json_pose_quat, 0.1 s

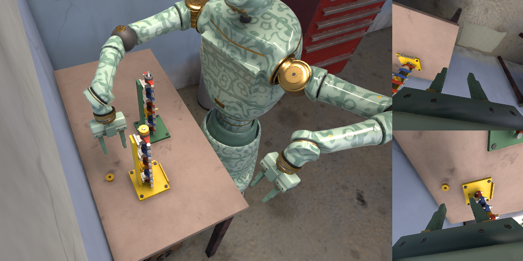R 642 -50 149, 9 31 -95, -96 28 0, 55. L 405 401 206, 42 -9 -90, 21 98 0, 48. Base. Camera 869 511 1018, -46 -40 -80, -74 67 8
{"right": {"position": [0.642, -0.050, 0.149], "rotation": [0.129, -0.591, 0.790, 0.098], "gripper": 0.055}, "left": {"position": [0.405, 0.401, 0.206], "rotation": [0.221, 0.102, 0.970, -0.025], "gripper": 0.048}, "base": [0.000, 0.000, 0.000]}

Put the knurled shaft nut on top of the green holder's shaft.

{"right": {"position": [0.659, -0.045, 0.122], "rotation": [0.167, -0.524, 0.828, 0.107]}}
